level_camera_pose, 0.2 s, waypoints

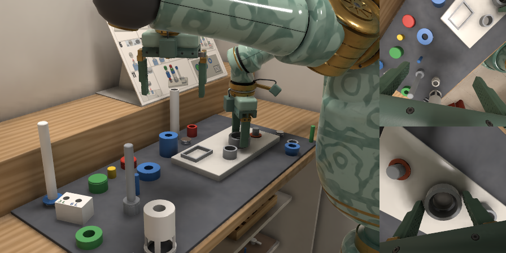R 137 430 985, 0 100 0, 17 0 -99, 67. L -33 248 811, 2 100 1, 99 -2 -16, 110. Base. Camera 483, 0 38 93, 100 -1 0
R534607496500600500517500401067 L492562453502600501599498484110 B500500500

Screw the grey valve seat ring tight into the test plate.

R534607496500600500528500404067 L492562453501600501599499484110
